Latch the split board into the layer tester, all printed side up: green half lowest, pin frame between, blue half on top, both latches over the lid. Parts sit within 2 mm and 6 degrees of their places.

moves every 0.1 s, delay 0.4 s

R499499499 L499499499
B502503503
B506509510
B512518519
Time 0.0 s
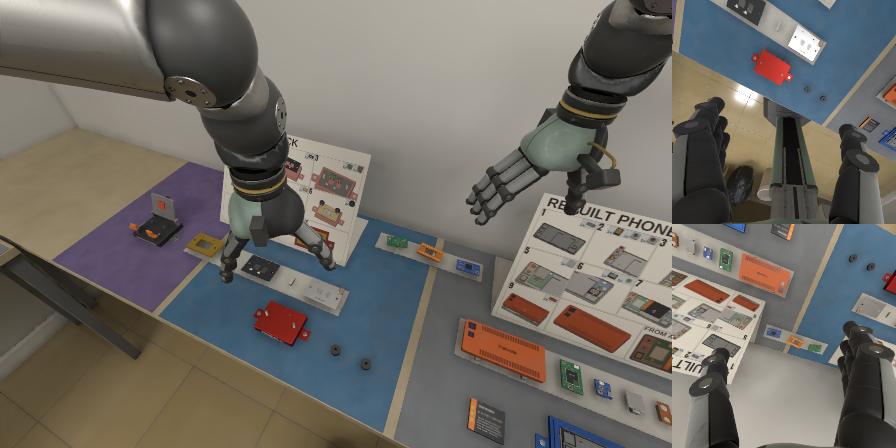C546 R573576334500600500400500500126t500425645i523574647m500574647r477574647e611494270 L478588317500600500600500499126t500576645i523426647m500426647r477426647e407499295

L495501501 B518528529
B523537538
B527544545
B529549550
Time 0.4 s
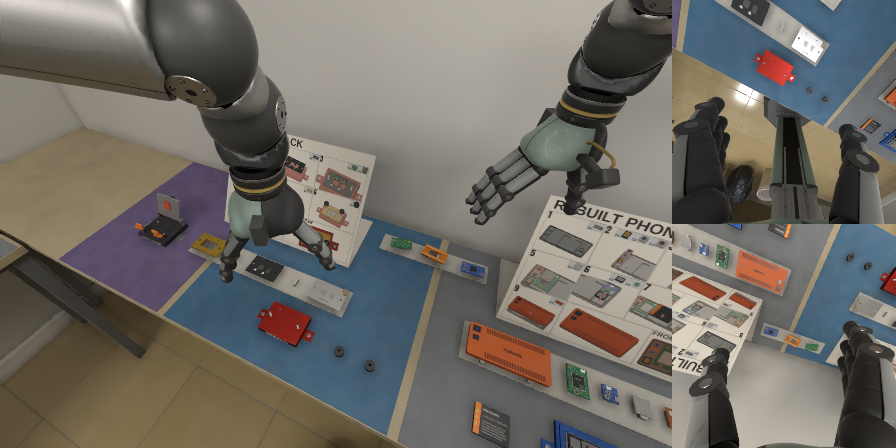C546 R572577335499600501400499500126t500425645i523574647m500574647r477574647e610494269 L477588317500600500600500499126t500576645i523426647m500426647r477426647e407499296

B532554555
B533556557
B533556558
B532555558
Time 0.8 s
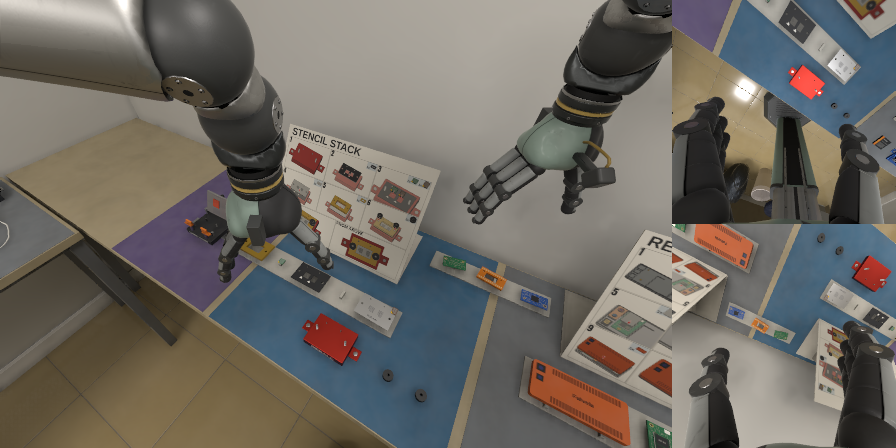C546 R572577335500600500400500500126t500425645i523574647m500574647r477574647e614494266 L477588317500600500600500500126t500576645i523426647m500426647r477426647e410499295

B531553555
B529548550
B526543545
B522536538
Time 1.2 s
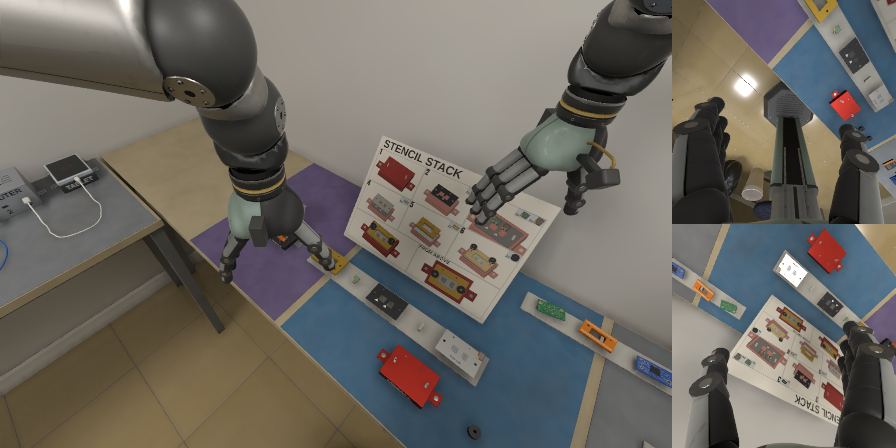C546 R573577334500600500400500500126t500425645i523574647m500574647r477574647e615494265 L477588317500600500600500499126t500576645i523426647m500426647r477426647e412499295

B517527528
B512518519
B506509510
R505500497
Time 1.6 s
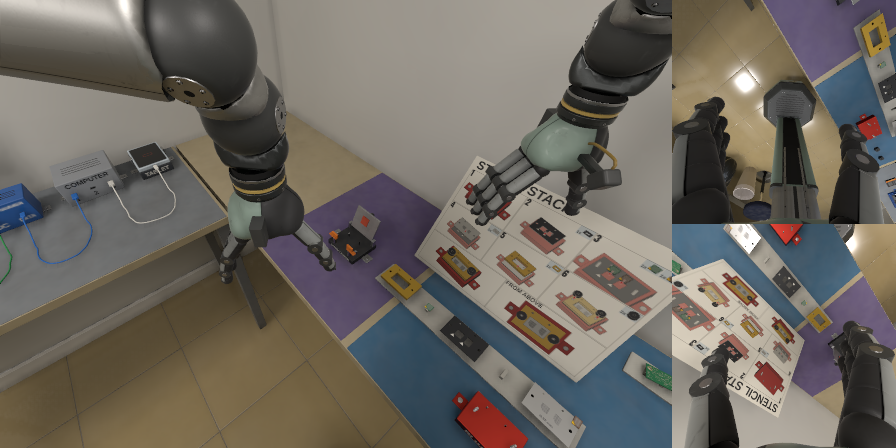C546 R573576334500600500400500500126t500425645i523574647m500574647r477574647e612494269 L478588316501600500600499499126t500576645i523426647m500426647r477426647e408498294

hold
hold
hold
hold
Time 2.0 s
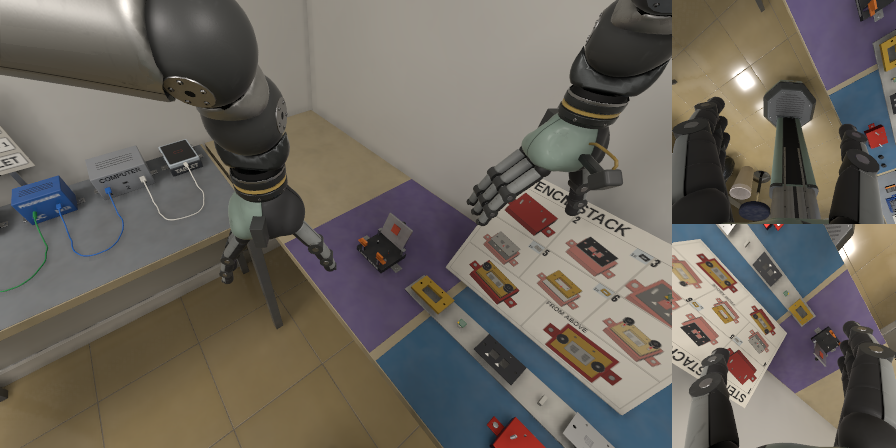C546 R573576334500600500400500500126t500425645i523574647m500574647r477574647e613494269 L478588316501600500600499499126t500576645i523426647m500426647r477426647e409498294

hold
hold
hold
hold
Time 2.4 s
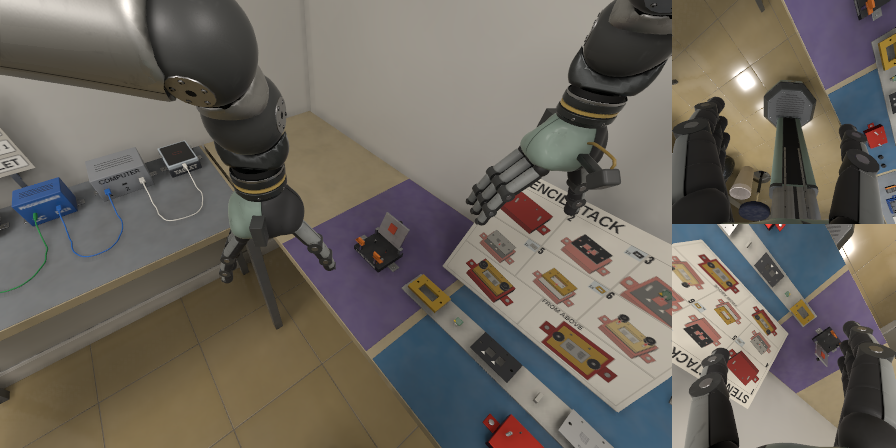C546 R573576335500600500400500500126t500425645i523574647m500574647r477574647e611494270 L477588317500600500600500499126t500576645i523426647m500426647r477426647e407499296

Rr500503499
Rr500511495
Rr500517491
Rr500521487
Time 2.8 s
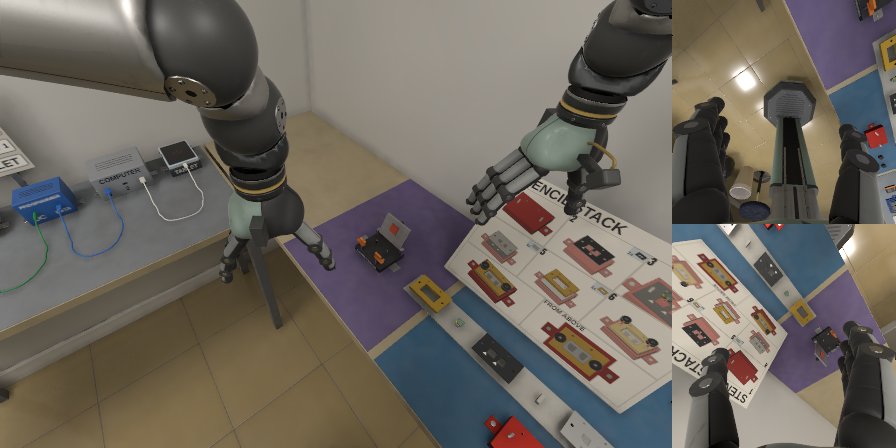C546 R573576334500600500400500500126t500425645i523574647m500574647r477574647e611494270 L478588317500600500600500499126t500576645i523426647m500426647r477426647e407499295

Rr500517489
Rr500511492
Rr500507494
hold
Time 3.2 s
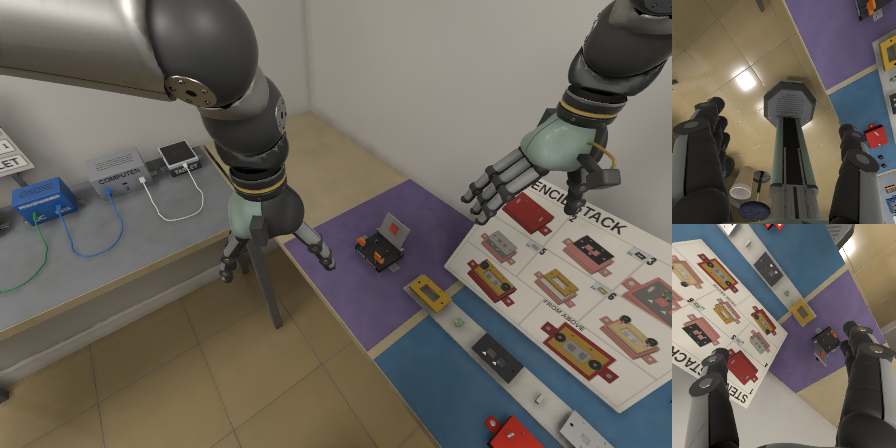C546 R573576334500600500400500500126t500425645i523574647m500574647r477586641e611494270 L478588317500600500600500499126t500576645i523426647m500426647r477426647e407499295

hold
R505502495t500502501i500499501m500499501r500501499e501498496
R514507488500501500500t500506503i500495502m500495502r500498502e506498488
R522511482500502500500t500503500i500497500m500497500r500501500
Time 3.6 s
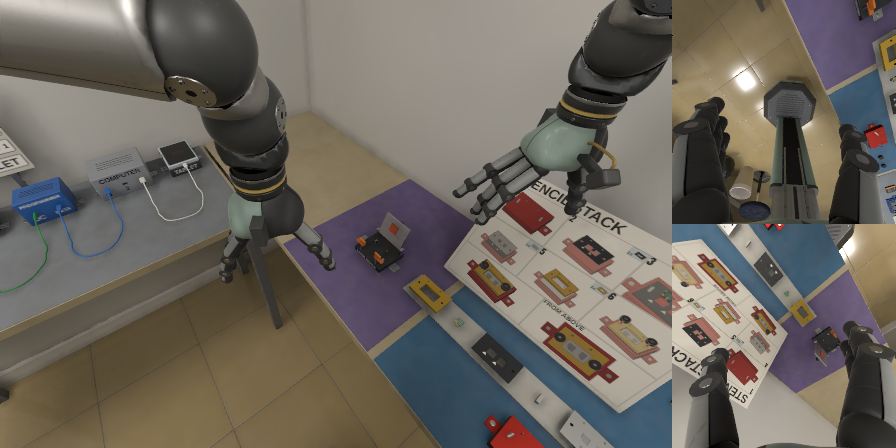C546 R573576334500600500400500500126t500424645i523574647m500574647r477601631e611494270 L478588317500600500600500499126t500576645i523426647m500426647r477426647e407499295

R526512480500502500500t500505502i500496501m500496501r500499501
R529513479500502500500t500511503i500492502m500492502r500495504e515505478
R528514479500502500500t500499499i500500499m500500499r500501500e511501476
R527513479t500499497i500499498m500499498e513506478
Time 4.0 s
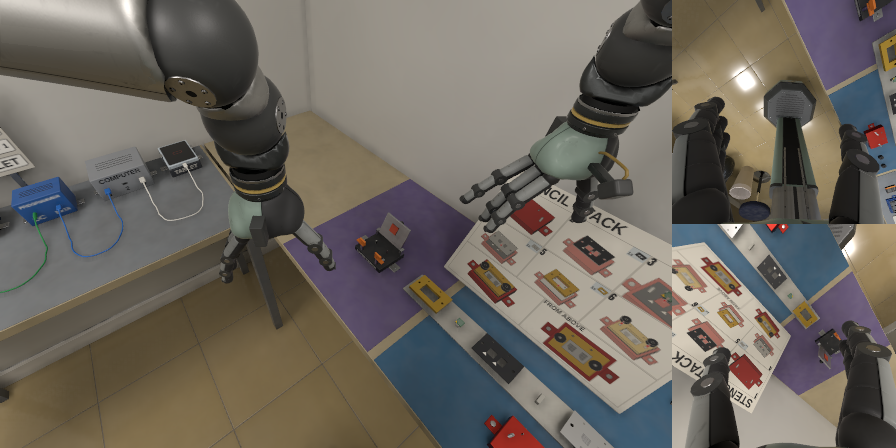C546 R578580330500600500400500502125t500428647i523570648m500570648r477602630e615495265 L478588317500600500600500499126t500576645i523426647m500426647r477426647e408499295

R526513479500502500500t500497497e512506479
R527513479t500501498i500498499m500498499e510504479
R527513479500502499500t500502500i500499500m500499500e507502479
R527513479500502500500t500511502i500492502m500492502r500497503e507504479
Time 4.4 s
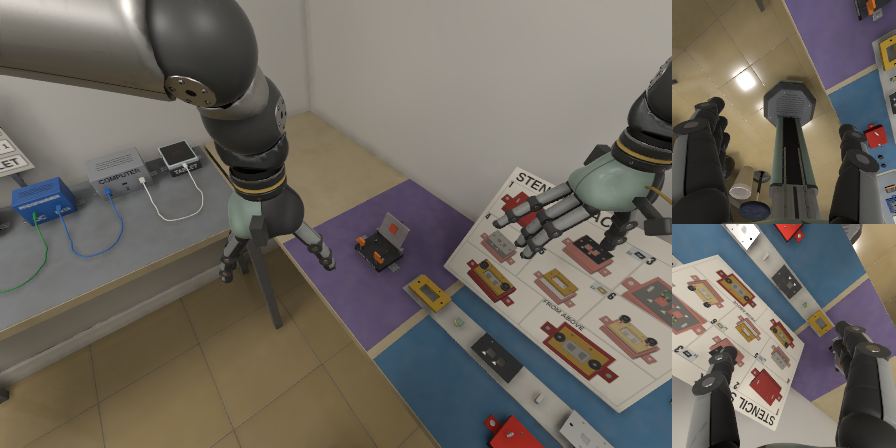C546 R590585323499600500400499504117t500432647i523567648m500567648r477600631e620496257 L478588317500600500600500499126t500576645i523426647m500426647r477426647e407499295

R527513479500502500500t500501500i500499500m500499500r500501500
R527513479500502499500t500503499i500497499m500497499
R527514479500502499500i500499499m500499499r500501499e504504481
R527513479500502500500t500502499i500497499m500497499e499498481
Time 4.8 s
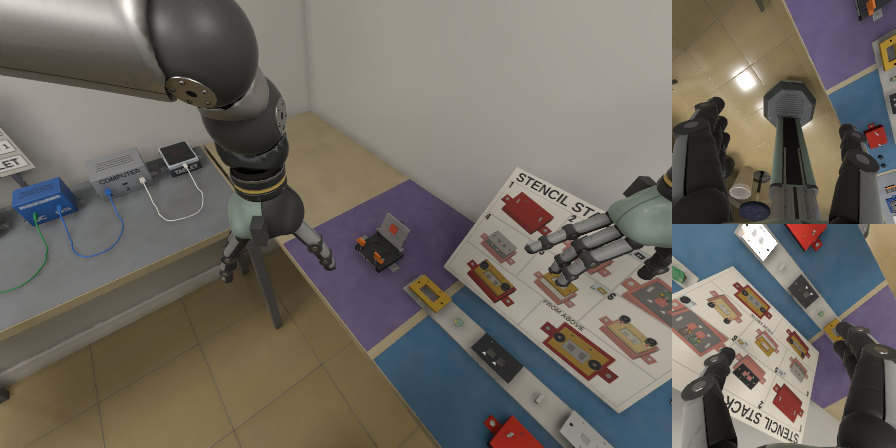C546 R604592313499600500400499508114t500434646i523564647m500564647r477602629e626500243 L478588317500600500600500499126t500576645i523426647m500426647r477426647e407499296

R528512479500502499500t500503500i500497500m500497500
R527513479500502499500t500504500i500496500m500496500
R527513479500502500500i500499500m500499500
R527513479500502500500t500507501i500493501m500493501r500500499
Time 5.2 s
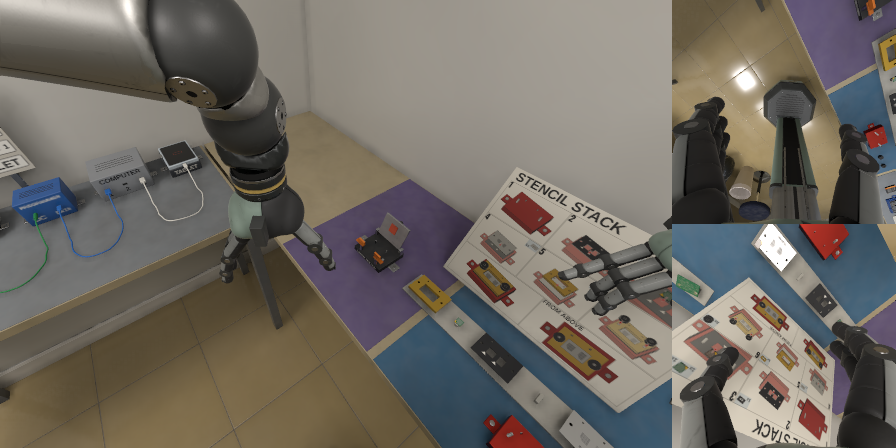C546 R616599304499600501401498511107t500437645i523561647m500561647r477601631e629503233 L477588317500600500600500499126t500576645i523426647m500426647r477426647e407499296

R527513479500502500500t500499500i500498500m500498500r500502498
R528513479499502499500t500502500i500496500m500496500
R527513480500502499500t500502499
R527513480500503500500t500504500i500497500m500497500
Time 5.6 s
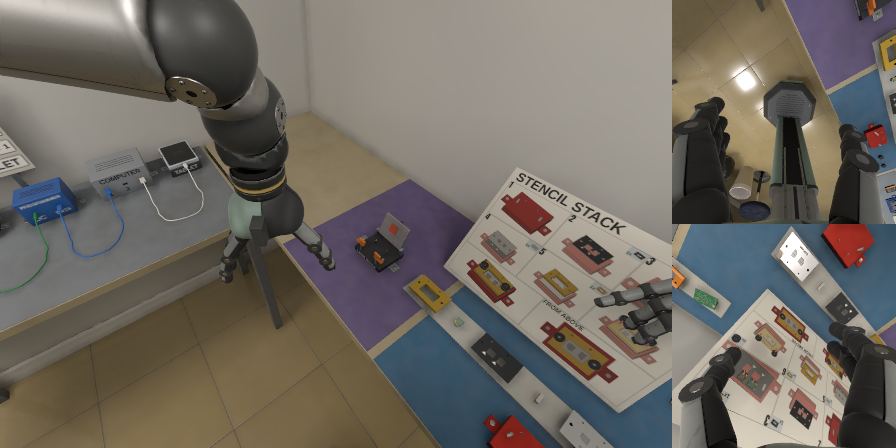C546 R627604297498600501401498513101t500440645i523558647m500558647r477601631e630506227 L477588317500600500600500499126t500576645i523426647m500426647r477426647e407499296

R528513480500503500500t500504500i500497500m500497500
R528514480500502499500t500504500i500496500m500496500
R527514480500503499500
R527514480500503500500t500503500i500496500m500496500
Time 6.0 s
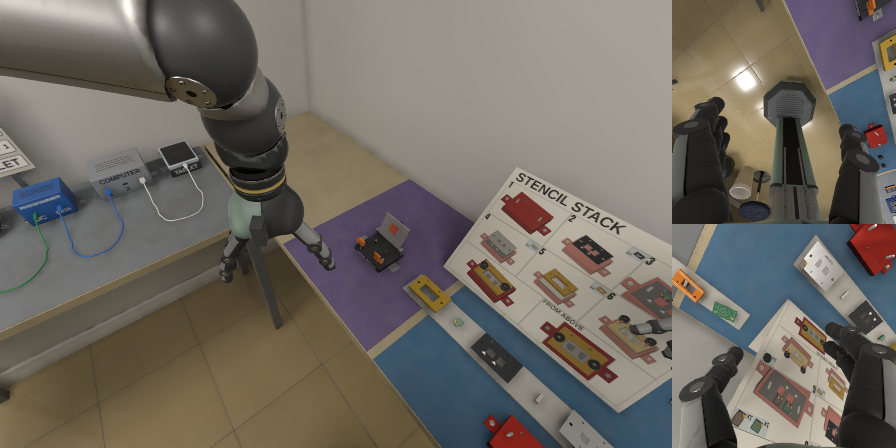C546 R639611288498600501401498516094t500443645i523554647m500554647r477600631e630507220 L477588317500600500600500499126t500576645i523426647m500426647r477426647e407499296

R527514481500503500500t500503500
R528515482500504500500t500503500i500496500m500496500
R528515483500506500500t500504500
R528516485500507499500t500504500i500496500m500496500
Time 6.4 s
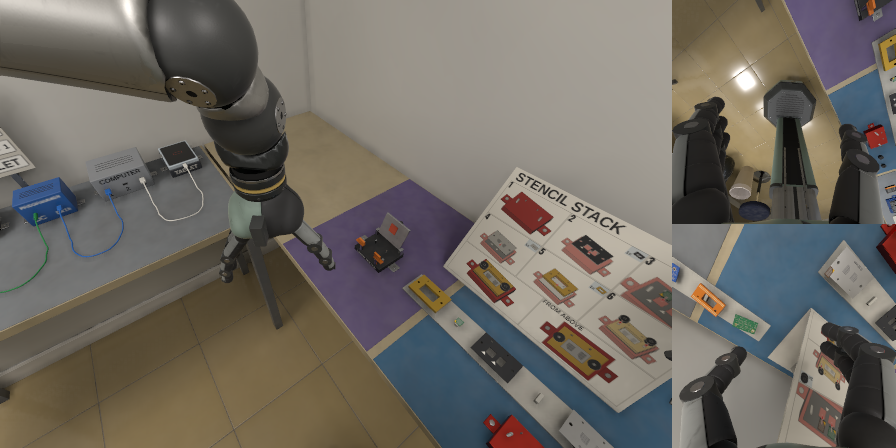C546 R652617279498600500402498521086t500446645i523550647m500550647r477600631e630508217 L477588317500600500600500499126t500576645i523426647m500426647r477426647e407499296

R528517487500508499500t500504500
R528519492500512500500t500504500i500497500m500497500
R528521496500516500500
R526523502500519499500t500503500
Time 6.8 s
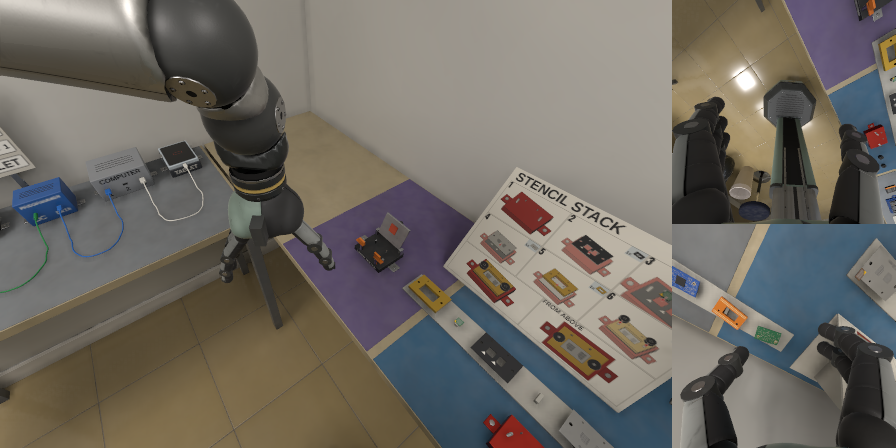C546 R667626271498600500404498530078t500450645i523546647m500546647r477600631e632512218 L477588317500600500600500499126t500576645i523426647m500426647r477426647e407499296

R523523507500521499500t500505500i500495500m500495500r500501499
R517523507500518499500t500499500i500499500m500499500r500502498
R509521504500511499500t500502500i500499500m500499500
R503514501500505499500t500500499i500502500m500502500r500504496
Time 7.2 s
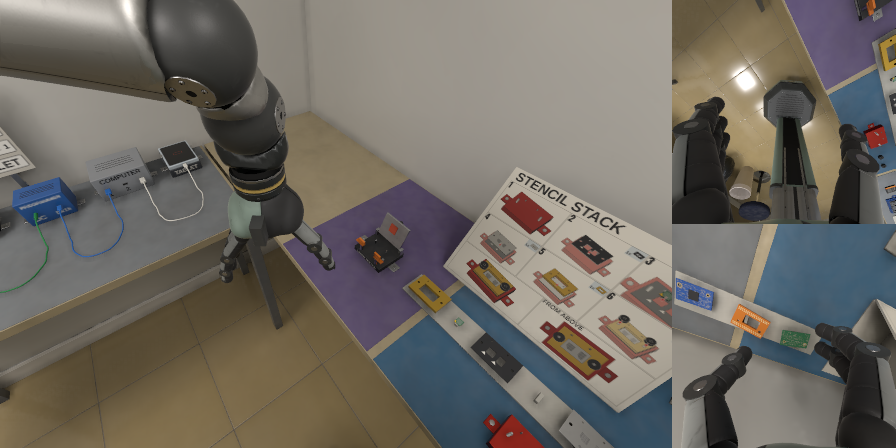C546 R678634269497600501412497547073t500453645i523543647m500543647r477600631e636519221 L477588317500600500600500499126t500576645i523426647m500426647r477426647e407499296

Rt500501500
R499499499
Rr500503498
hold
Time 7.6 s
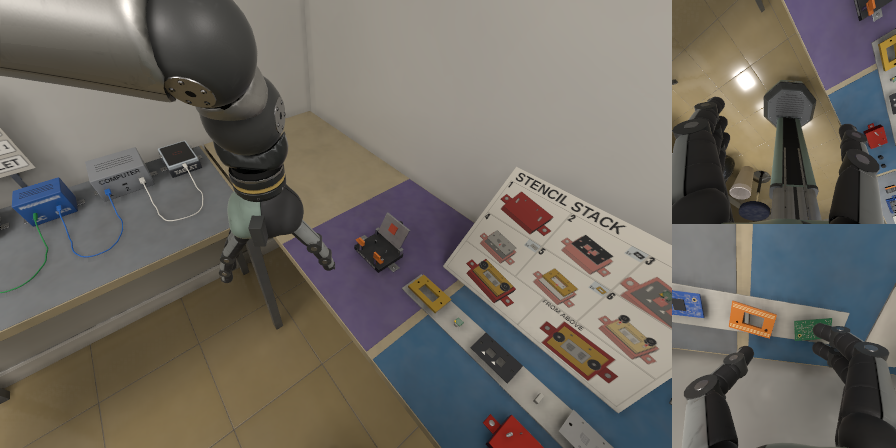C546 R685645272498600501425498566069t500455645i523541647m500541647r477600632e640530226 L477588317500600500600500499126t500576645i523426647m500426647r477426647e406499296

hold
hold
R498498499
hold
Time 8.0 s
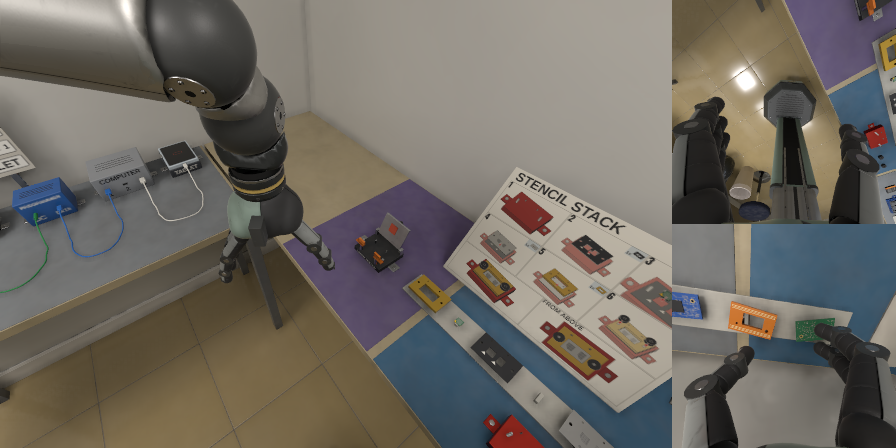C546 R685645272499600501425498566070t500455645i523543647m500543647r477601631e641530226 L477588317500600500600500499126t500576645i523426647m500426647r477426647e407499296

hold
hold
hold
hold
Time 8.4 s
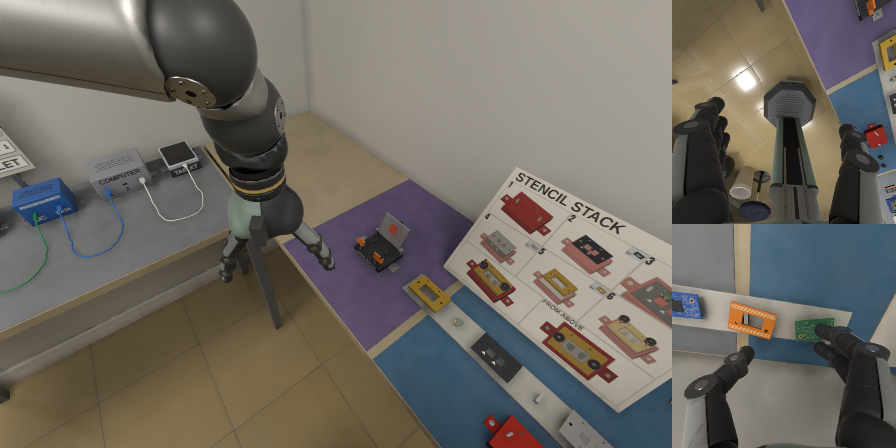C546 R685645272499600501425498566070t500456645i523543647m500543647r477602629e640530226 L477588317500600500600500499126t500576645i523426647m500426647r477426647e407499296

hold
R494503506t500501500i500499500m500499500
R488507513i500498500m500498500
R484511518500499500500t500502500r500499501
R483513520t500502500r500496503
R487515515500499500500t500501500r500501500
R493515507t500501500
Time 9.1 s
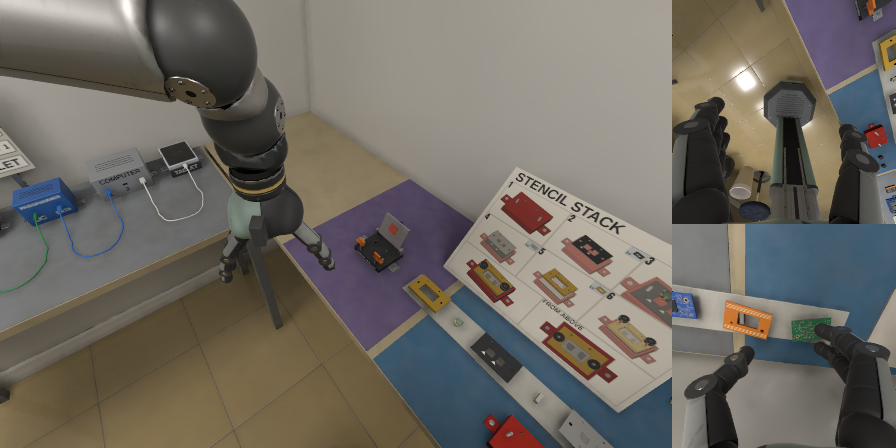C546 R683646274498600501425498566069t500456645i523542647m500542647r477602629e641531227 L477588317500600500600500499126t500576645i523426647m500426647r477426647e407499296

R497513501
R498511499
hold
R499501499
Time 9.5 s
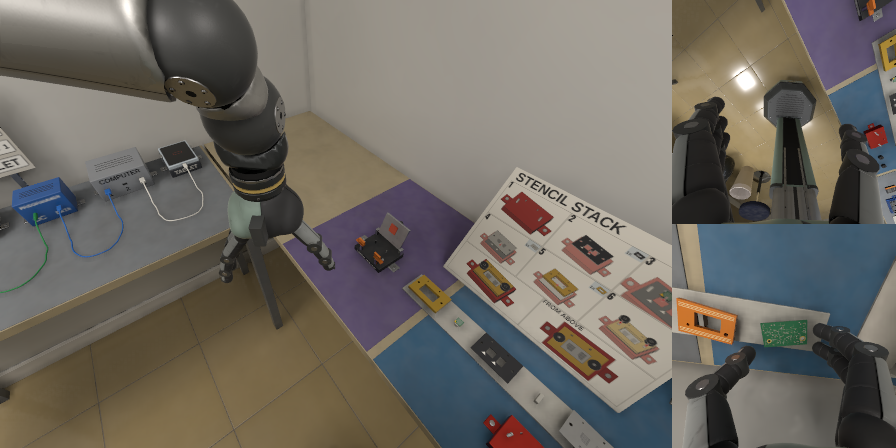C546 R678652282498600501424498565067t500457645i523541647m500541647r477601630e642536230 L477588317500600500600500499126t500576645i523426647m500426647r477426647e407499296

hold
Rt500503500i500497500m500497500
Rt500505500i500495500m500495500
Ri500495500m500495500
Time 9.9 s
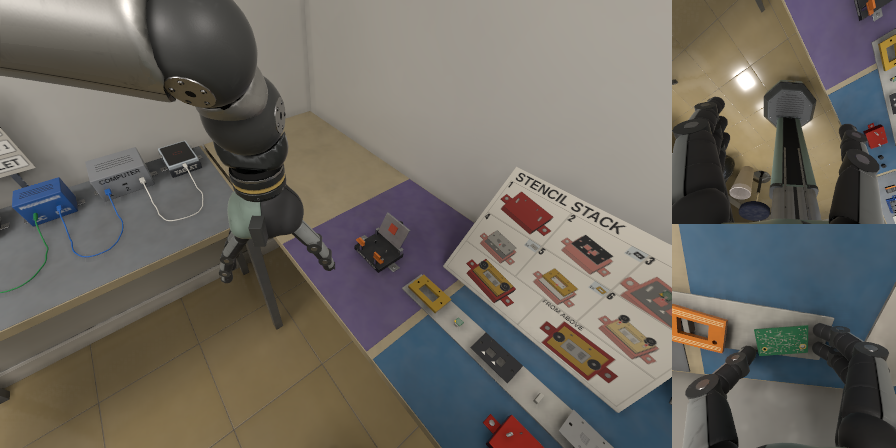C546 R677657282498600501424498565066t500457645i523541647m500541647r477603629e643540231 L477588317500600500600500499126t500576645i523426647m500426647r477426647e407499296

Rt500505500i500495500m500495500
Rt500505500i500495500m500495500
Rt500505500i500495500m500495500
Rt500501500i500499500m500499500
Rt500502499i500499499m500499499r500497503
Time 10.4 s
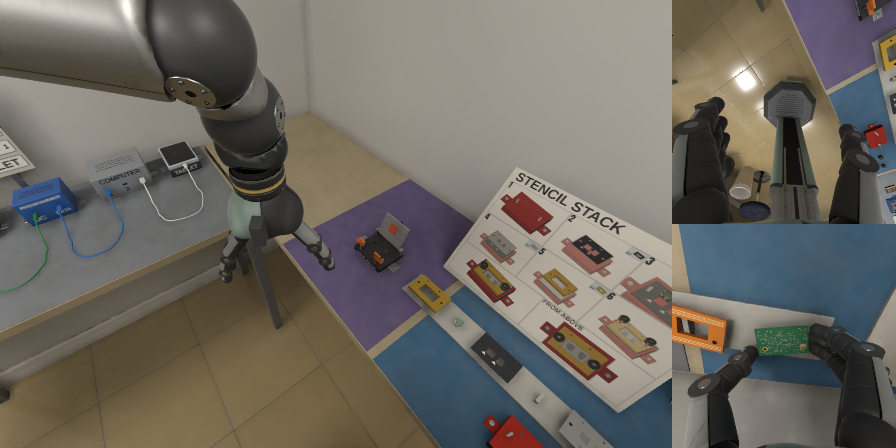C546 R677657282498600501424498565059t500461645i523537647m500537647r477603629e643540231 L477588317500600500600500499126t500576645i523426647m500426647r477426647e407499296

Rr500496504
Rr500495505
Rm500498500r500497503
hold
hold
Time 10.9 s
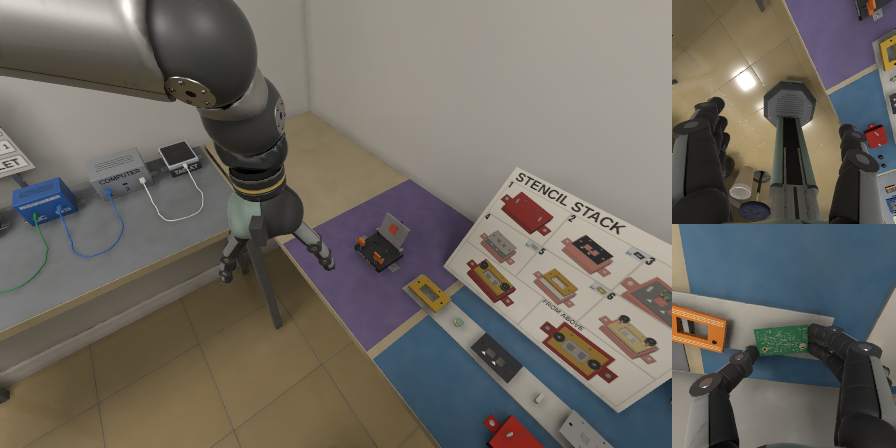C546 R677656282498600501424498565056t500462645i523535647m500535647r477602629e643540231 L477588317500600500600500499126t500576645i523426647m500426647r477426647e407499296

R499496499 L499498499
R499490499e500493500 L499492499e502493501
R499482499e500485500 L499483499e502484501
R499476498e500480500 L498476499e501479500
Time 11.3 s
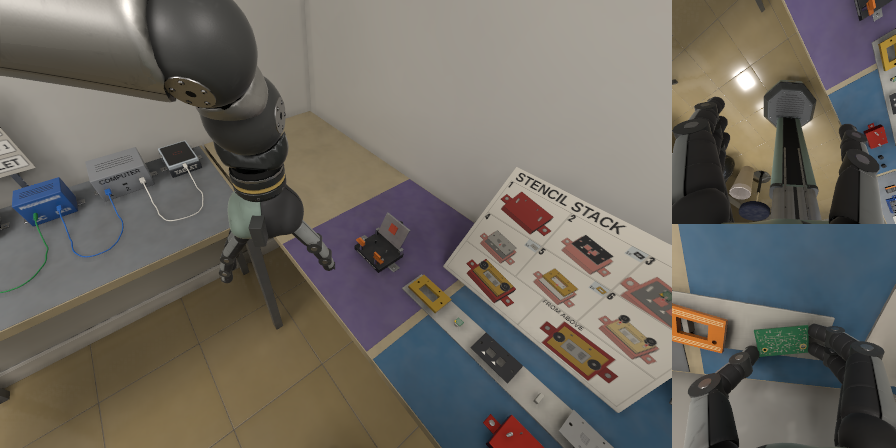C546 R677657282498600501424498565056t500462645i523535646m500535646r477598634e643540231 L477588317500600500600500499126t500576645i523426647m500426647r477426647e407499296

R499474498e500479500 L498475498e501478499
R499476499e500480500 L499477498e502479500
R499479499e500482501 L499479499e502480501
R499481499e500483501 L499481499e502481502
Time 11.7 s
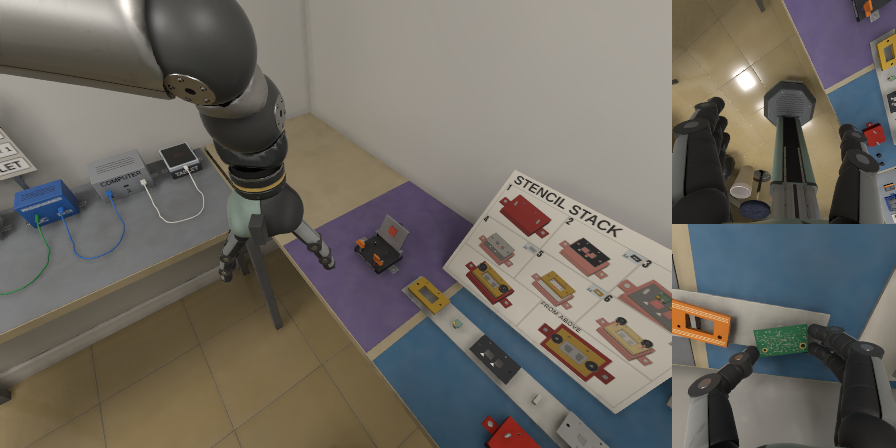C546 R677655282498600501424498565056t500462645i523535646m500535647r477597634e642537231 L477588317500600500600500499126t500576645i523426647m500426647r477426647e406497295

R499481499e500483501 L499482499e502481502
R499485499e501485502 L499486499e502483503
R499492499e501492503 L498492499e502490503
R499497499e501500502
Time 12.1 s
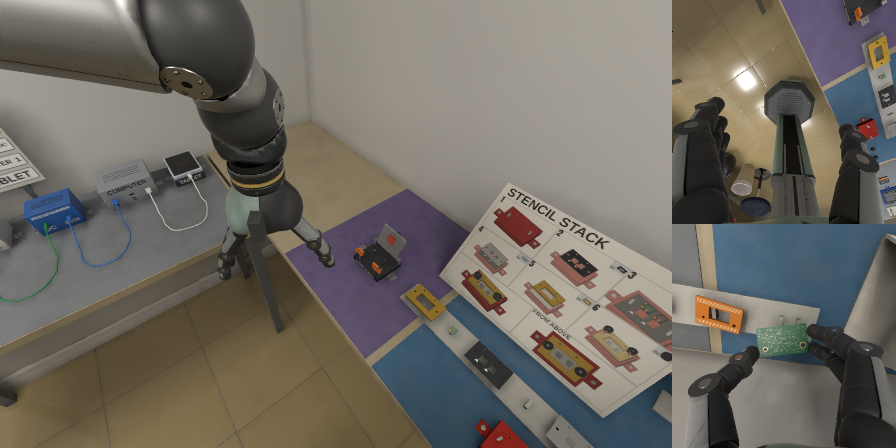C546 R677654282498600501424498565056t500462645i523534646m500535647r477597634e642538231 L477586317500600500600500499126t500576645i523426647m500426647r477426647e406498295

hold
hold
L499499498
R498498497 L499499498
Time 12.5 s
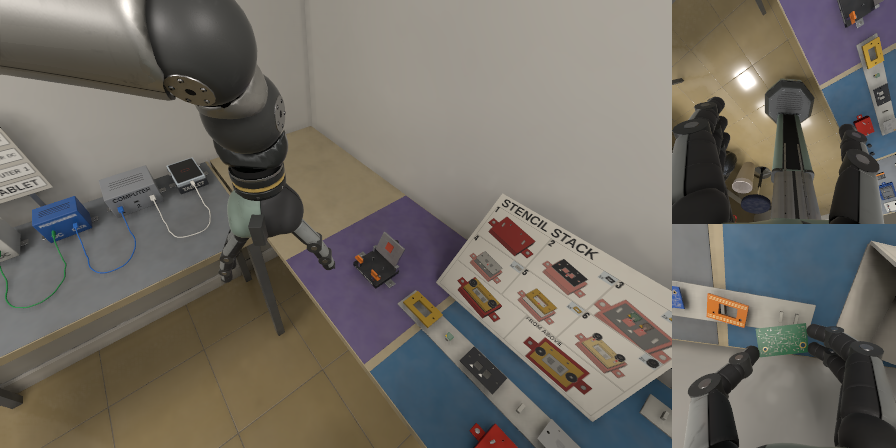C546 R677657282498600501424498565056t500462645i523534646m500535647r477597634e643540231 L477589317500600500600500499126t500576645i523426647m500426647r477426647e407499296

R496498487
R492498474500500499500
R481497463500500498500
R469496457
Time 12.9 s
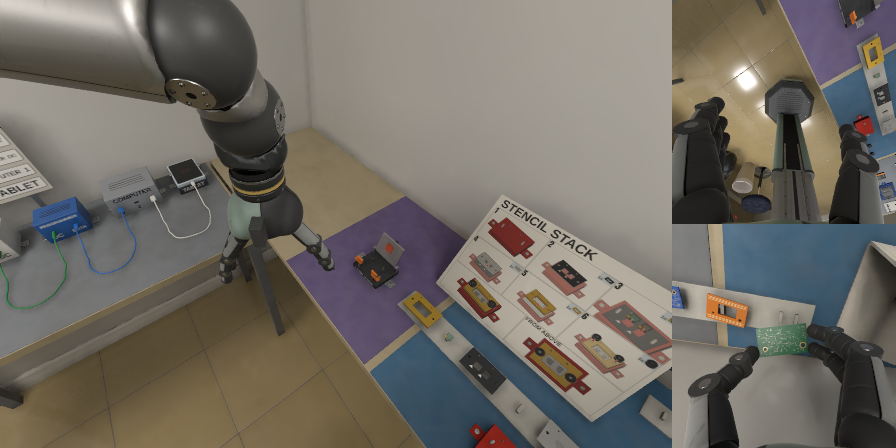C546 R677657282498600501424498565056t500462645i523534646m500535647r477597634e643540231 L477589317500600500600500499126t500576645i523426647m500426647r477426647e406499296

R456495462
R446496473
R443498495500501500500
R444499516499502500500
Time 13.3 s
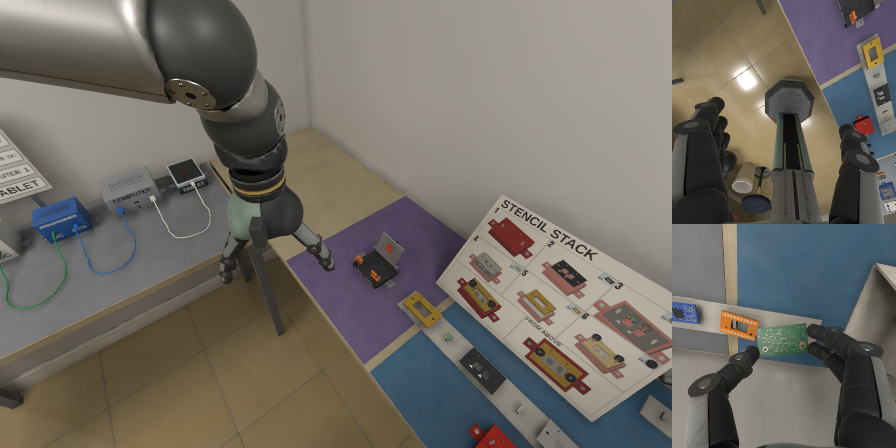C546 R673657272500600501424500565056t500462645i523534646m500535647r477597634e641532226 L477589317500600500600500499126t500576645i523426647m500426647r477426647e406499296

R448499531499502501500
R450500539500503501500
R453500542500503500500
R454499541500502500500
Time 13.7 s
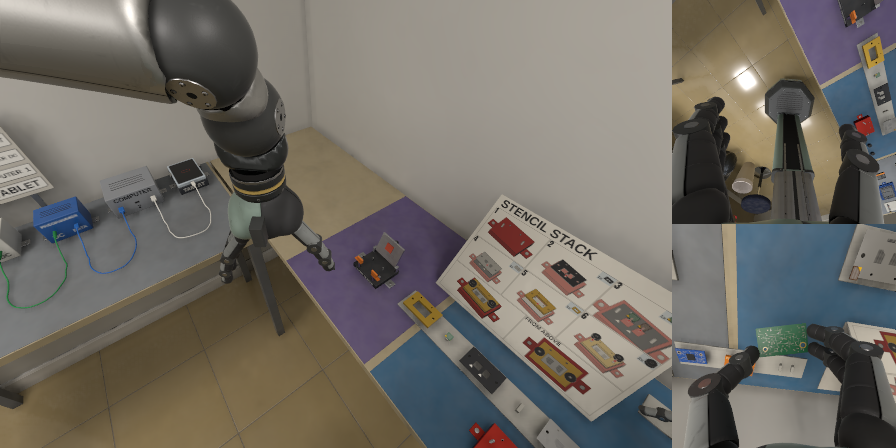C546 R649656263501600501424500566056t500462645i523534646m500535647r477597634e638523220 L477589318500600500600500499126t500576645i523426647m500426647r477426647e407499297

R453499542500502500500
R452499543500503500500
R454500542500503500500
R454500541500503500500
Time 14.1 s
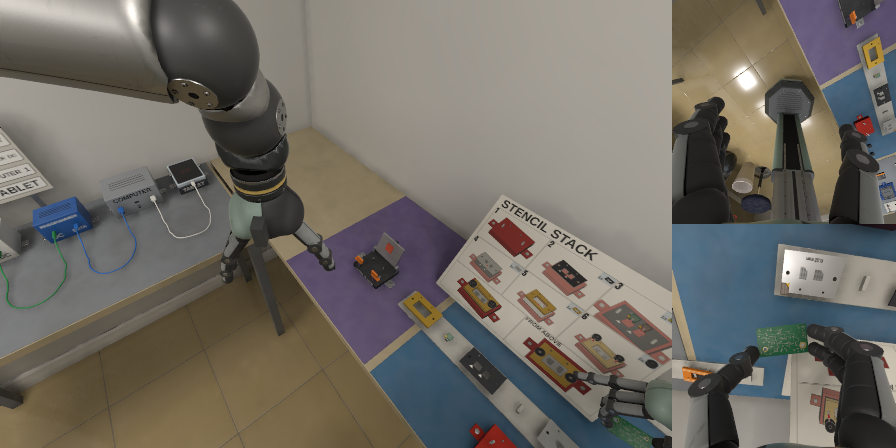C546 R630656278500600500427500568056t500462645i523534646m500535647r477597634e641531225 L477589317500600500600500499126t500576645i523426647m500426647r477426647e407499296

R461499535500502500500
R468499528500502500500e488532538
R472500523e489514536
R471499525500501499500e487505541
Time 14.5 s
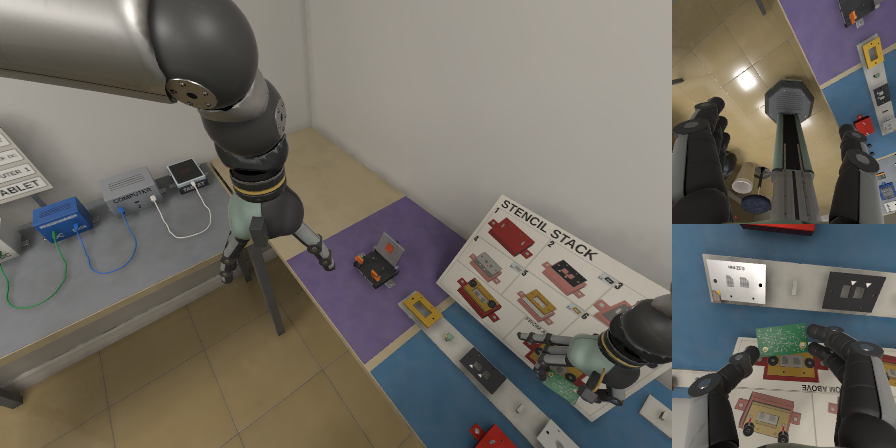C546 R610656297500600500430500571056t500462645i523534646m500535647r477597634e643554240 L477589317500600500600500499126t500576645i523426647m500426647r477426647e407499296

R465499531500502499500e482502549
R460499536500502500500e476500553
R456499539500502500500e471494555
R454500541501503500500e466487556
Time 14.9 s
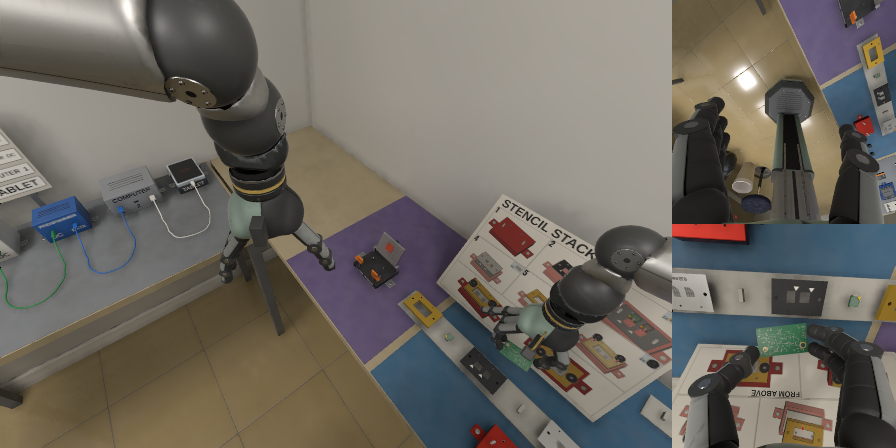C546 R595656311500600500432500573056t500462645i523534646m500535647r477597634e639569256 L477588317500600500600500499126t500576645i523426647m500426647r477426647e407499295

R454499541501503500500e461482554
R454499541500503500500e455478552
R454499541500503500500e449479548
R455499543501503500500e447486541
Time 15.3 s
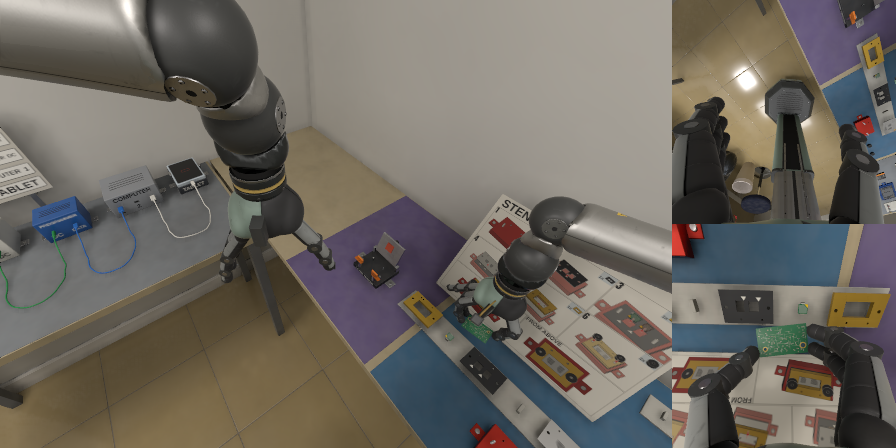C546 R578656327500600500434500575056t500462645i523534646m500535647r477597634e629568279 L477588317500600500600500499126t500576645i523426647m500426647r477426647e407499295

R455500544e445495535
R457501545501502500500e441496530
R461501547501502500500e436497527
R467502546501502500500
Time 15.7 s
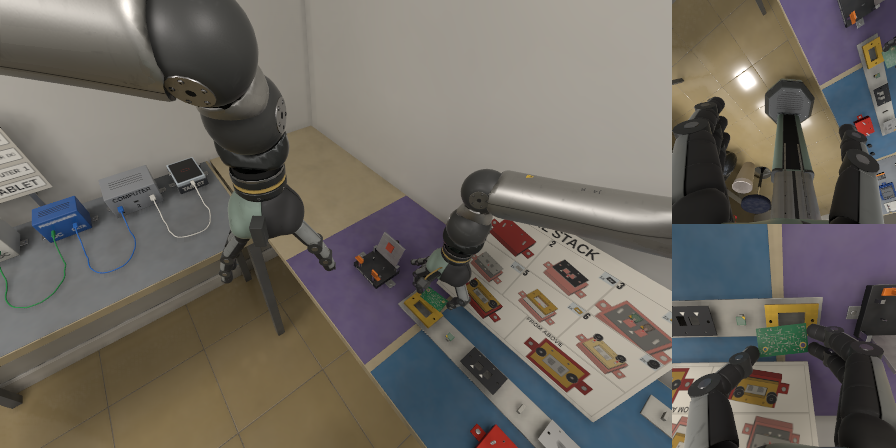C546 R556657348500600499438501579056t500462645i523534646m500535647r477597634e604558306 L478589317500600500600500499126t500576645i523426647m500426647r477426647e407499295

R475506535
R483508525501501501500
R492512516501501502500
R497514508
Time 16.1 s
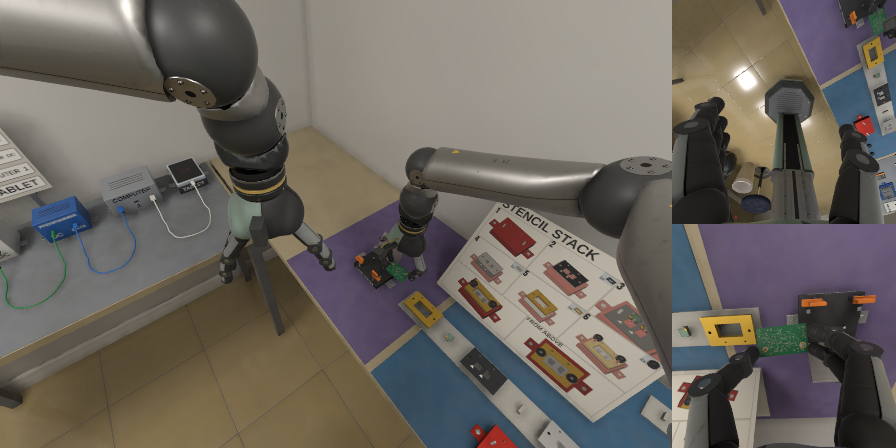C546 R538657369500600500441500581056t500462645i523534646m500535647r477597634e578557317 L478588317500600500600500499126t500576645i523426647m500426647r477426647e407499295

R499509502501500501500
hold
hold
hold
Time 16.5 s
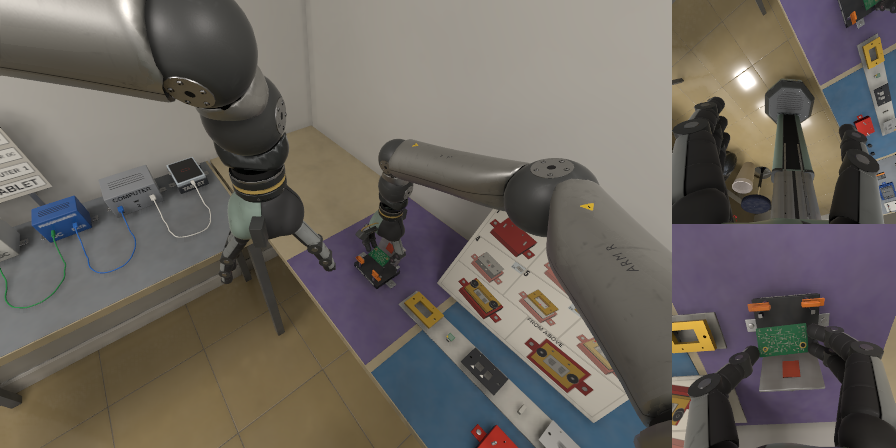C546 R532662380499600500442500582056t500462645i523534646m500535647r477597634e564562319 L478588317500600500600500499126t500576645i523426647m500426647r477426647e408499295

hold
hold
R501499498
hold
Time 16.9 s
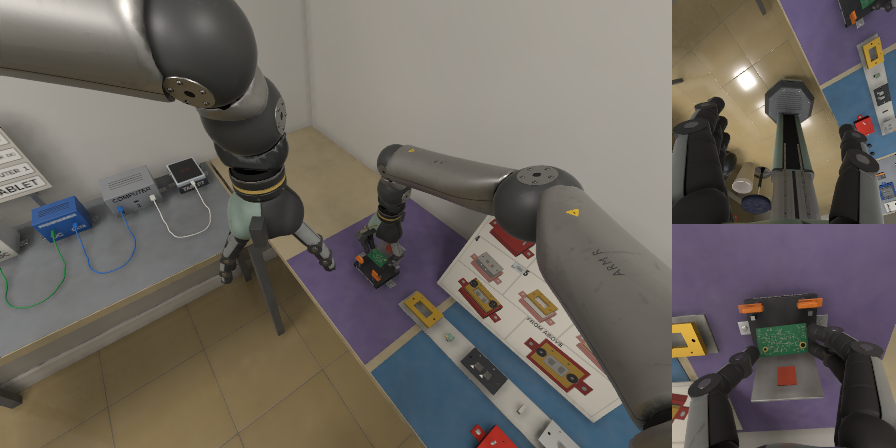C546 R531663380498600500442499582056t500462645i523534646m500535647r477597634e564563319 L478588317500600500600500499126t500576645i523426647m500426647r477426647e407499295

hold
hold
hold
R501499498
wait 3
R501504498499501504500
R502510499497502507500
R504513500496502508500
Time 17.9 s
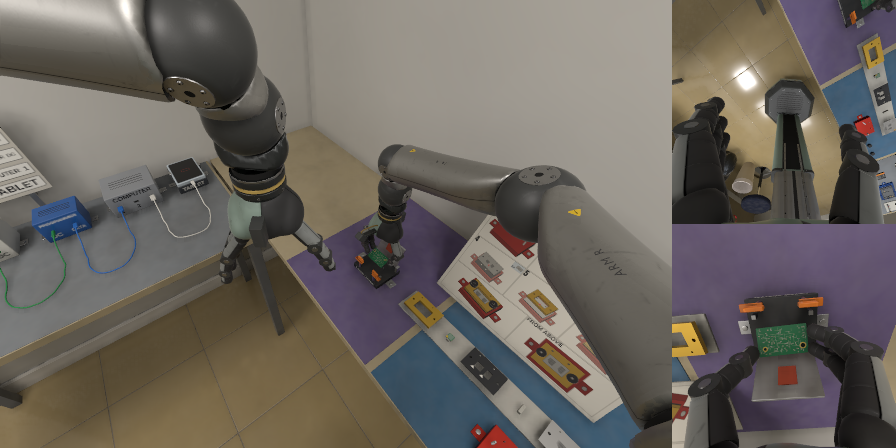C546 R532663380498600500442499582056t500462645i523534646m500535647r477597634e564563319 L478588317500600500600500499126t500576645i523426647m500426647r477426647e407499295

R503513500497501507500
R501511499499501504500
R500508498500500502500
R500504497
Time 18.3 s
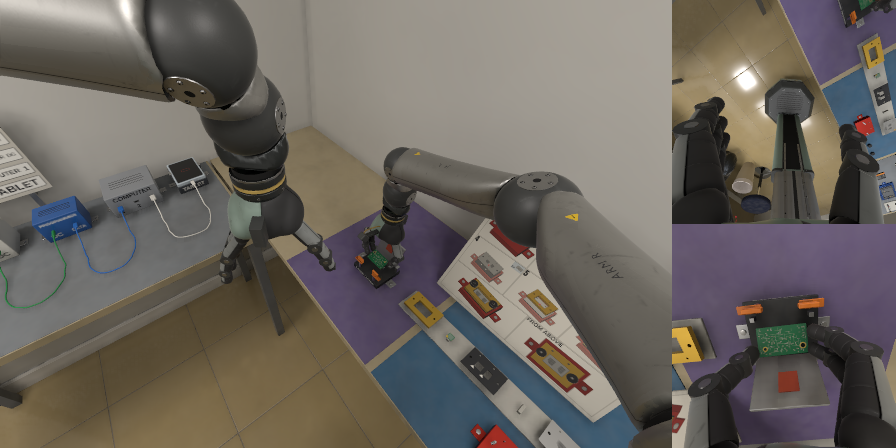C546 R532666380491600498444497583056t500462645i523534646m500535647r477597634e565565319 L478588317500600500600500499126t500576645i523426647m500426647r477426647e407499295

hold
R501499498
hold
hold
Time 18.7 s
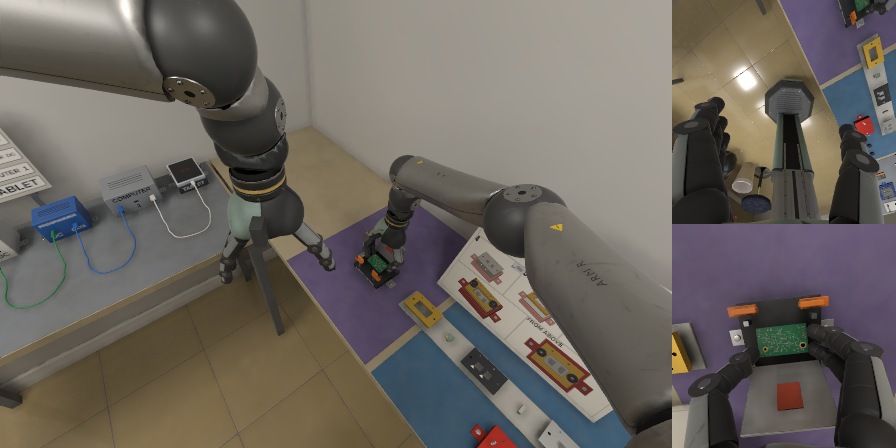C546 R532671381486599495444496583056t500462645i523534646m500535647r477597634e562570318 L478588317500600500600500499126t500576645i523426647m500426647r477426647e407499295

hold
hold
R500499497
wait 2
R501499497
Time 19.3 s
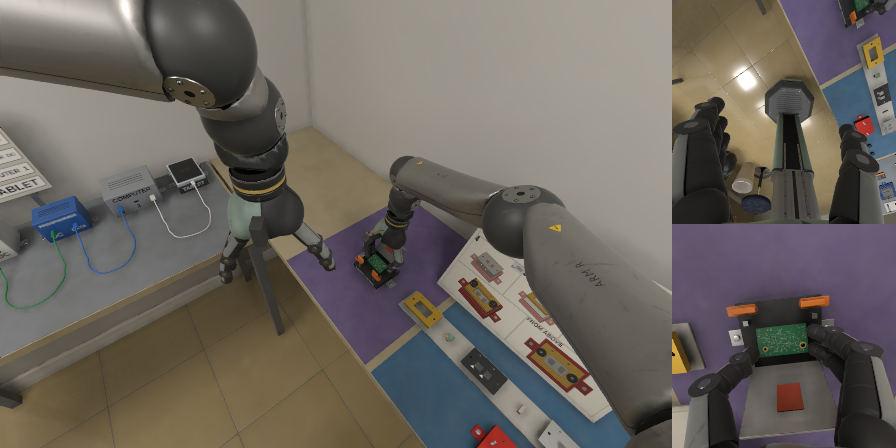C546 R532671381486599496444496583056t500462645i523534646m500535647r477597634e562570318 L478588317500600500600500499126t500576645i523426647m500426647r477426647e407499295

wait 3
R500500497499501500500
R500501497
R500501498
R500501498
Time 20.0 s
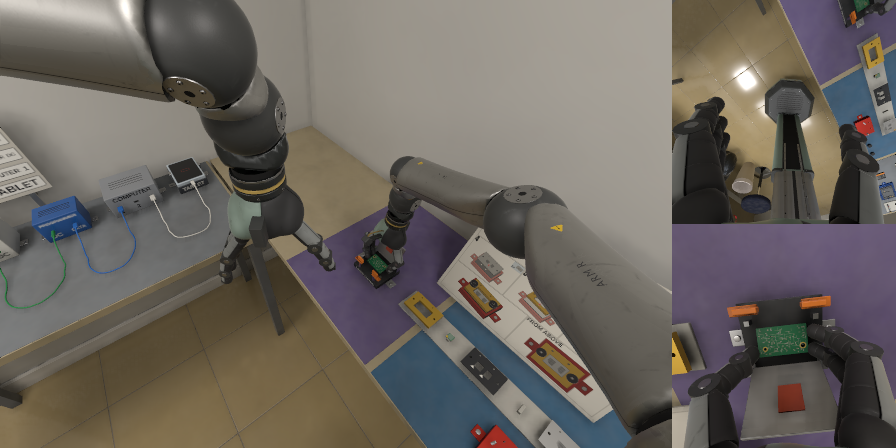C546 R532672381486599496444496583056t500462645i523534646m500535647r477597634e563570318 L478588317500600500600500499126t500576645i523426647m500426647r477426647e407499295

R500501497
R500502497
hold
hold
